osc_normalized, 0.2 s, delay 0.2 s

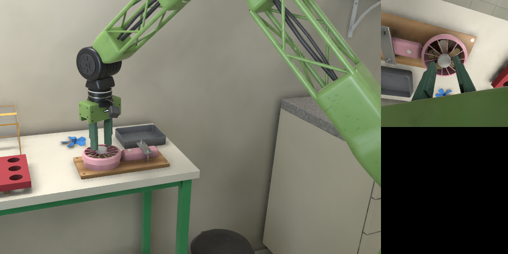R 903 132 882, 0 0 -100, 0 100 0, 38. Camera 47 851 1369, 57 -75 -35, -78 -62 5

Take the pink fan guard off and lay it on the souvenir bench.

[0.000, 0.000, -0.003, 0.000, 0.000, 0.000, 0.27]
